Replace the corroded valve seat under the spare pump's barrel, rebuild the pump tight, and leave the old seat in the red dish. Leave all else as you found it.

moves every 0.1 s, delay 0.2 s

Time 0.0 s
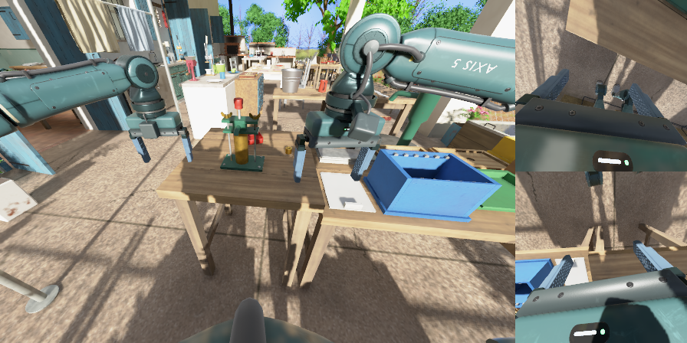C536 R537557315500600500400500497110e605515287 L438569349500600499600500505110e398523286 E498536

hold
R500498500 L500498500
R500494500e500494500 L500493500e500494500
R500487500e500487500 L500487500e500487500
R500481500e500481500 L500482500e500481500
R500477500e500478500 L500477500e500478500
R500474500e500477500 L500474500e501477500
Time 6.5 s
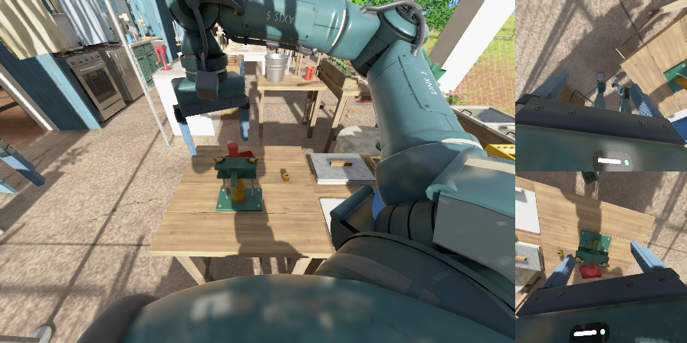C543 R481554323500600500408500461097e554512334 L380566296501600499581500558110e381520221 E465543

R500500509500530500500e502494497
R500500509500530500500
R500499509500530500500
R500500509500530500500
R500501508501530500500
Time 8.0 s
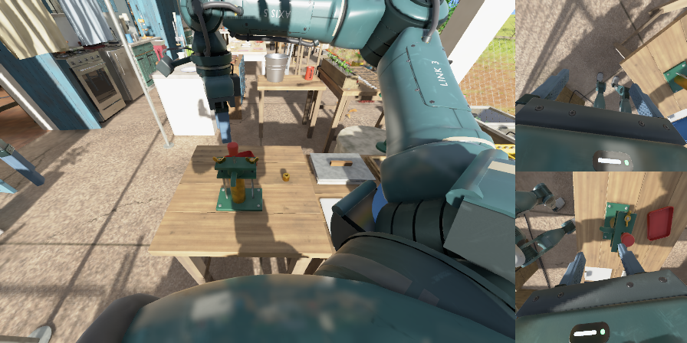C543 R481556337500600500474500597060e556507332 L380566296501600499581500558110e381520221 E465543

R500504507501530500500
R500505507500530500500
R500504507500530500500
R500504507500530500500
R500505507500530500500e499496498
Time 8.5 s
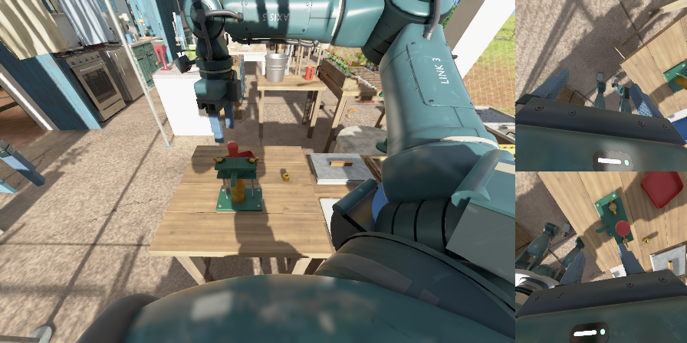C543 R481558341500600500530500595060e556506331 L380566296501600499581500558110e381520221 E465543

R500505507500530500500
R500504507500530500500
R500505507500530500500
R500505507500529500500
R500506507500529500500
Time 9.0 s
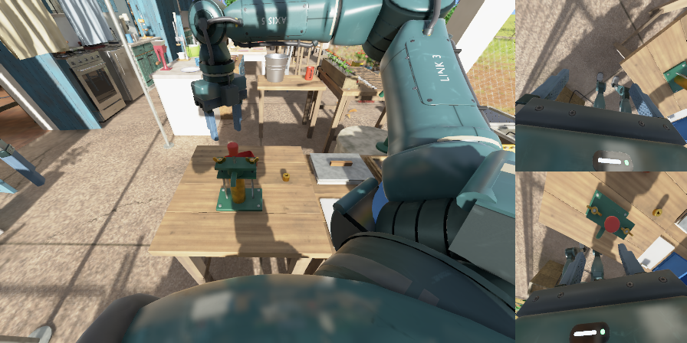C543 R482561345500600500578500563060e555505331 L380566296501600499581500558110e381520221 E465543

R500506508500530500500e497496498
R500506508500529499500
R500504507500526500500
R500503507500522500500
R500502505501513500500
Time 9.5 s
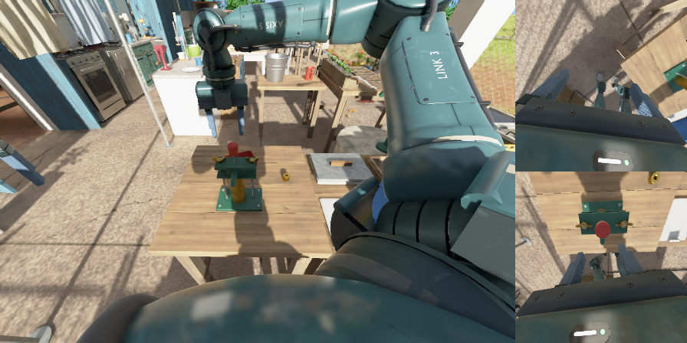C543 R482564349500600500599500513060e554503330 L380566296501600499581500558110e381520221 E465543

hold
R500500499500500500500
hold
R500501501500500500492
R501509505
R502519508500499500500
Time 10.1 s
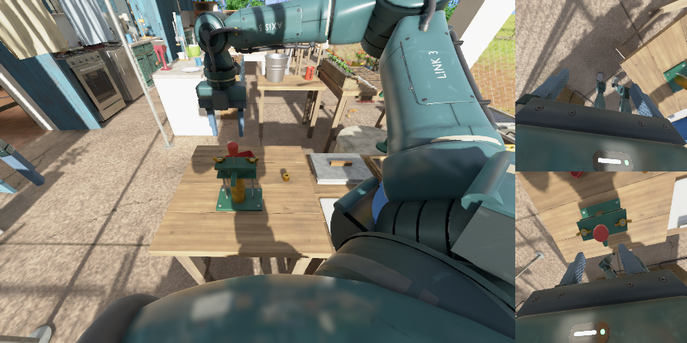C543 R482565350500600500600500497060e553503330 L380566296501600499581500558110e381520221 E465543

R503531509
R503538509500499500500
R502532505
R500519502e502514506
R500509500
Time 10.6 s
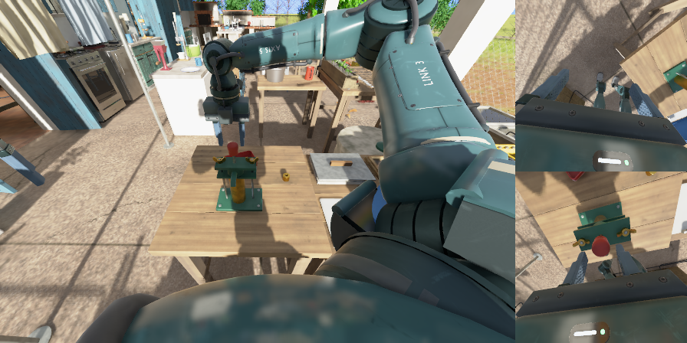C543 R483577354500600500600500498052e553508333 L380566296501600499581500558110e381520221 E465543

hold
hold
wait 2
R500500500500500500460
R500500500500500500460
R500500500500500500460
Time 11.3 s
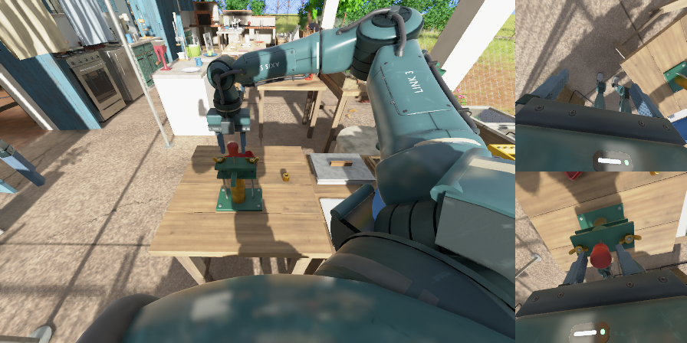C543 R483583354500600500600500498052e553513334 L380566296501600499581500558110e381520221 E465543

R500500500500500500460
R500500500500500500466
hold
R500498500
R500492500
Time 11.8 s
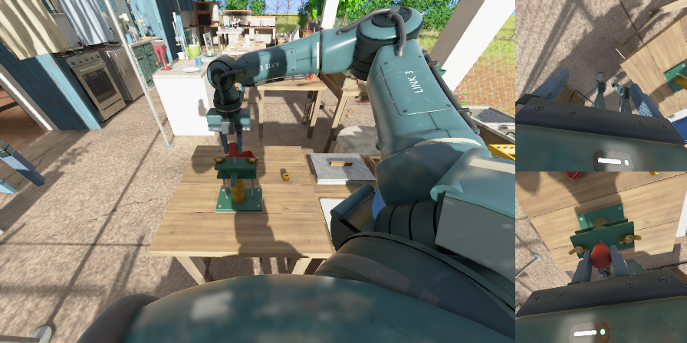C543 R483583354500600500600500498032e553513334 L380566296501600499581500558110e381520221 E465543

R499485500
R500480500
R500476500
R500475500
R500475499
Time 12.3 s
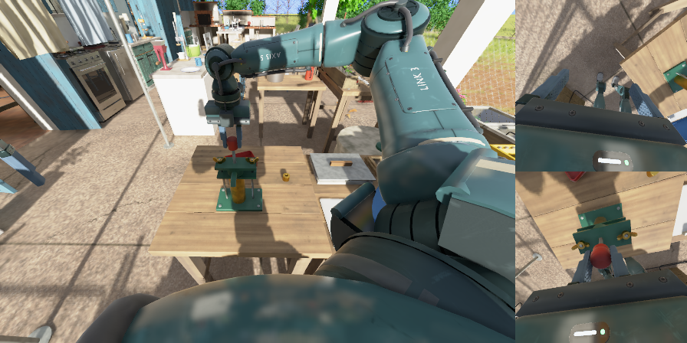C543 R483576354500600500600500498031e554511334 L380566296501600499581500558110e381520221 E465543

R500476500
R500476500
R500476500
R501484498
R505499494500499500500
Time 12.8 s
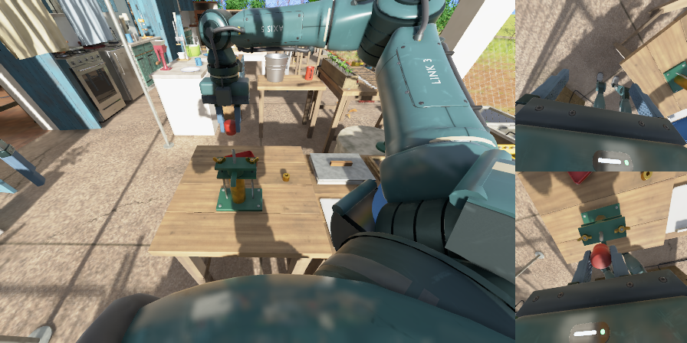C544 R483563354500600500600500498031e554507332 L380566296501600499581500558110e381520221 E465543

R510514489
R516528484
R520537480e523510500
R521542478
R520543479
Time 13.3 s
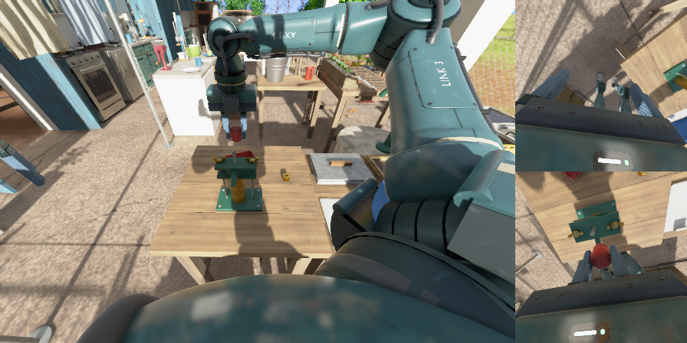C543 R488569349500600500600500499031e559508331 L380566296501600499581500558110e381520221 E465543

R520544480
R520543480e519527503
R520543481
R519544482e517527501
R518545483500501500500e514528501
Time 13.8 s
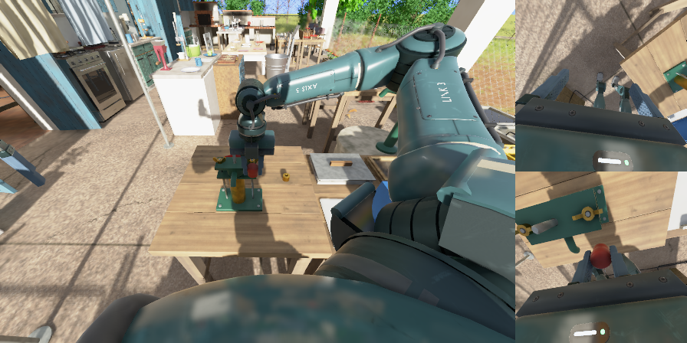C543 R499592337500600500600500499031e571517332 L380566296501600499581500558110e381520221 E465543

R517545485e511530501
R517546486e509527500
R515547487e508528499
R513549488
R511548491
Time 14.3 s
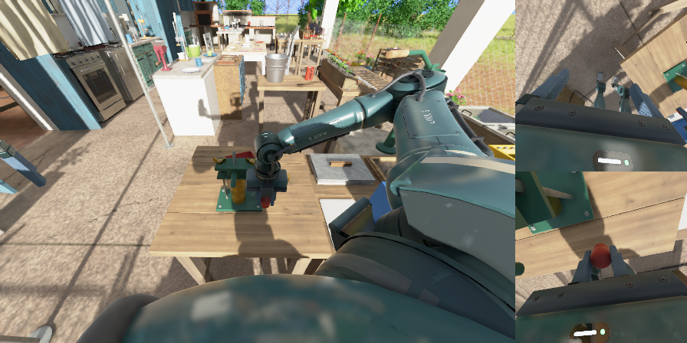C543 R509618328500600500600500498031e578533333 L380566296501600499581500558110e381520221 E465543

R507542495e497523501
R504535497
R501525498
R500515500
R500507500
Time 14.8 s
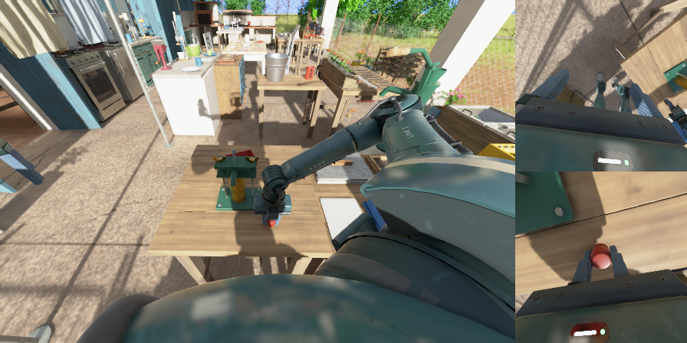C544 R513639324500600500600500498031e577545333 L380565296501600499581500558110e381520221 E465543

R500502500
hold
hold
R500500500
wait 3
R500501500500500500540
R500501500500500500540
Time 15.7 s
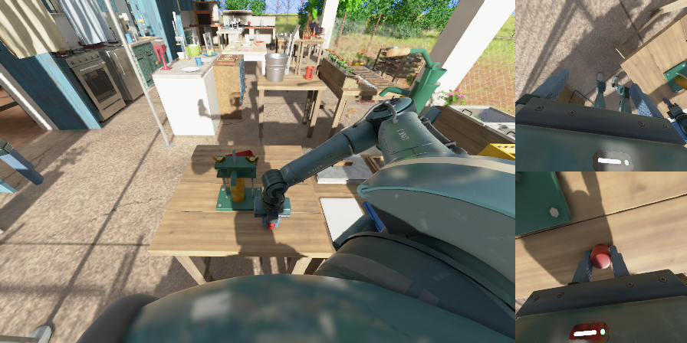C543 R513642325500600500600500498031e576547334 L380565296501600499581500558110e381520221 E465543

R500502500500500500540
R500501500500500500540
R500500500500500500540
R500500500500500500537
hold
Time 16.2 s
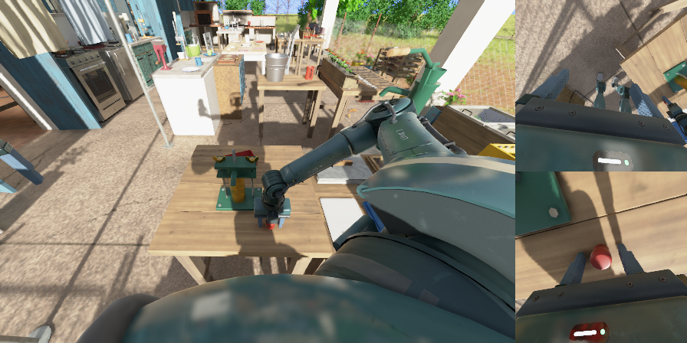C543 R513642325500600500600500498064e575547334 L380565296501600499581500558110e381520221 E465543

hold
hold
hold
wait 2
R500497500
R501489500
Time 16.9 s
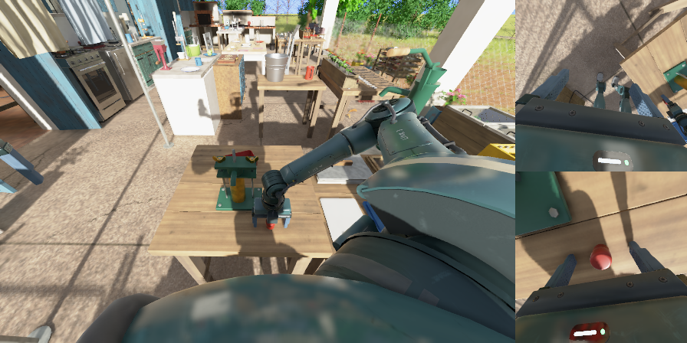C543 R513642325500600500600500498096e575547334 L380565296501600499581500558110e381520221 E465543

R500479500
R497467503
R494458505
R492455508e506482497 Le500500501
R490454511e502481499
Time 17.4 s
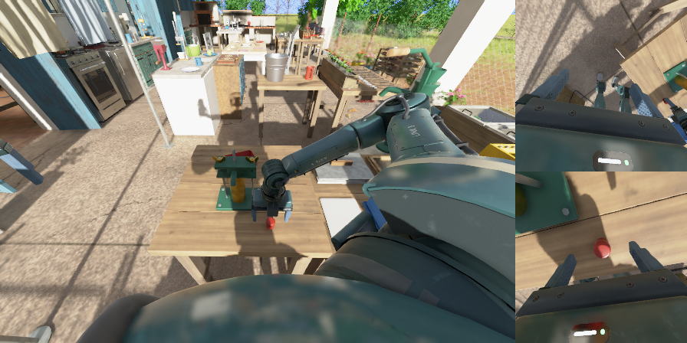C543 R512631326500600500600500498096e579544332 L380565296501600499581500558110e381520221 E465543

R487453512e497483501
R486454514e494484502
R485456515e493483502
R483457517
R481458518
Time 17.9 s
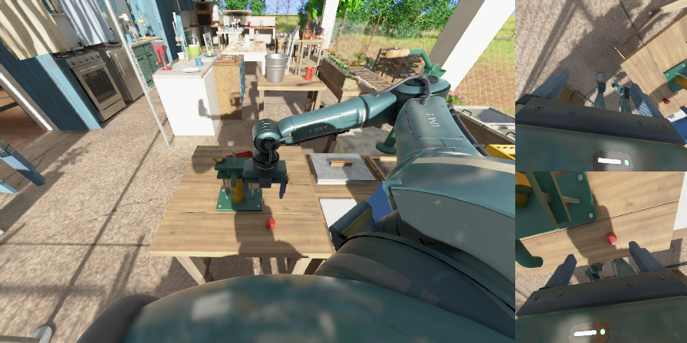C543 R506606332500600500600500498096e579535332 L380566296501600499581500558110e381520221 E465543

R478460520
R475465523500499500500
R474474525
R476488523
R482501518
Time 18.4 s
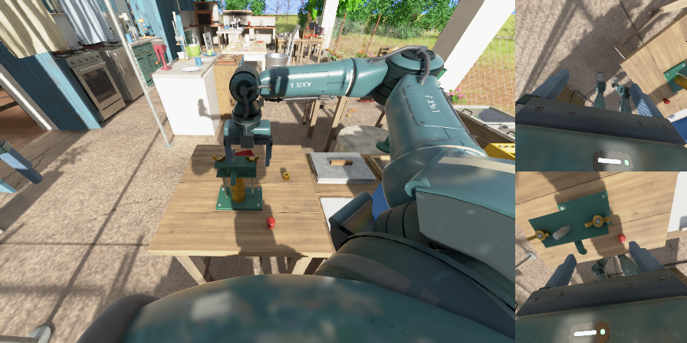C543 R494583343500600500600500499096e570525334 L380564296501600499581500558110e381519221 E465543

R491514509
R497520503e497504502
R500519501
R500513500
R500506500
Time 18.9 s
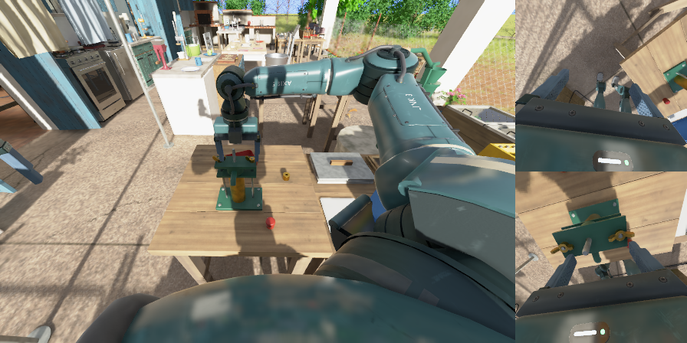C543 R487588350500600500600500499096e561525337 L380565296501600499581500558110e381520221 E465543

hold
hold
R502500504
R504501509
R503501514
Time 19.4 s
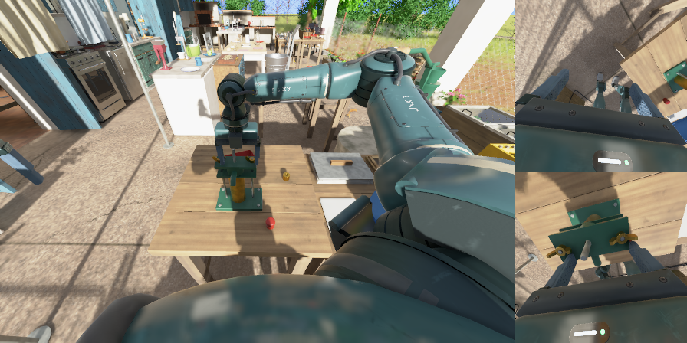C543 R488590350500600500600500499096e561526337 L380565296501600499581500558110e381520221 E465543

R501500517
R501500518
R500500516501501501500
R496500512
R492500508
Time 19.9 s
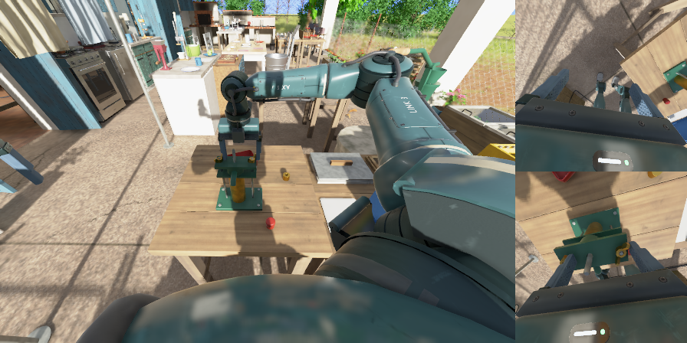C543 R489590357500600500600500499096e561527337 L380565296501600499581500558110e381520221 E465543

R485500505
R479500502500500500500
R481500497
R485500491
R491500479
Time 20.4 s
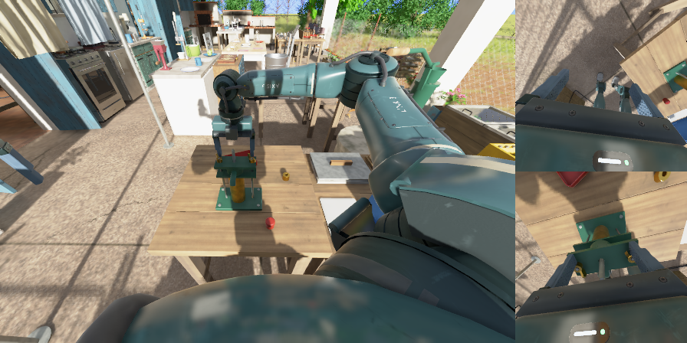C543 R483591360500600500600500498096e554527338 L380565296501600499581500558110e381520221 E465543

R496499470
R502500473
R508500483
R515500493
R520500498e517498497
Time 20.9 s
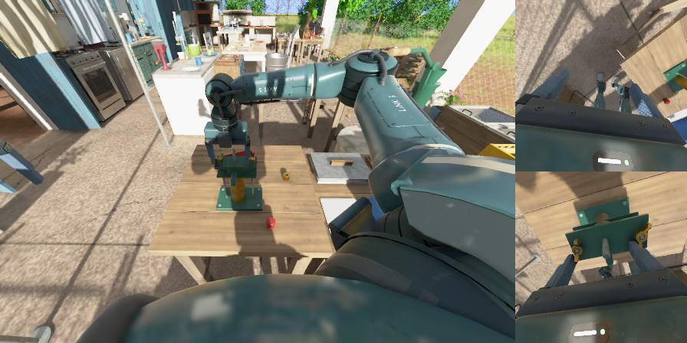C543 R481590350499600501600501499096e554527338 L380565296501600499581500558110e381520222 E465543

R519500502
R514500508
R508501520
R503501529
R498501526
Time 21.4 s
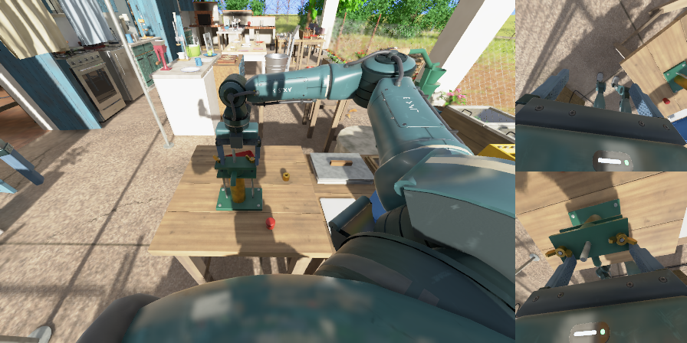C543 R488591351499600500600501499096e561527337 L380565296501600499581500558110e381520222 E465543

R492500518
R484500507
R479499501
R481500496
R486500492
